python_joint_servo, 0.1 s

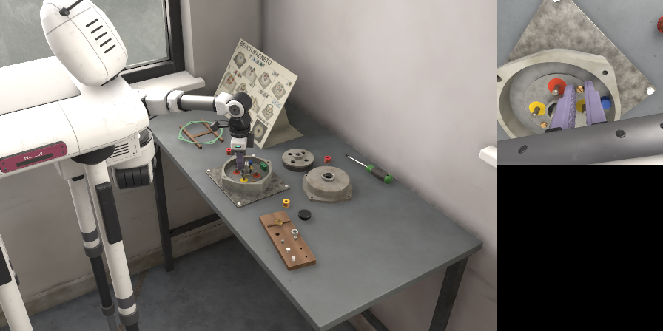R joints -72 89 80 126 85 99 161, 621 61 41, 0 0 -100, 59 81 0, 13. Torso joints 573. Base. Camera -118 -1211 1065, 42 70 -57, 85 -52 0
arm.servo_j([-1.249, 1.556, 1.388, 2.198, 1.476, 1.728, 2.816])
arm.gripper.move(0.013)
torso.move(0.573)
base.move(0.000, 0.000, 0.000)

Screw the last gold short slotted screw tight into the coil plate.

arm.servo_j([-1.255, 1.580, 1.401, 2.199, 1.463, 1.703, 2.304])
